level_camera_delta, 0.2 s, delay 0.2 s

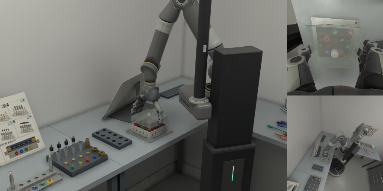R 37 883 1908, -1 100 1, -73 -2 68, 135, tips 0 -82 176, 30 95 176, 0 76 178, -30 94 176. Camera 976, 0 37 93, 100 -1 0

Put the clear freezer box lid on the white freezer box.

R501508500499501500485t500511502i500501499m500483502r500500500
